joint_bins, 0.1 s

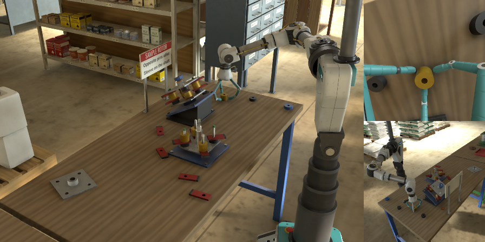R joints 80 82 -96 95 86 -71 -99, 465 -601 -15, 0 0 -100, -38 92 0, 47, tips 0 -30 167, 26 15 167, -25 15 168. Torso joints 333. Base. Camera 317 1476 988, 16 -86 -48, -98 -18 -1

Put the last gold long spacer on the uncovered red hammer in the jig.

128 128 128 128 128 128 128 68 128 128 128 128 128 128 128 128 128 128 128 128 128
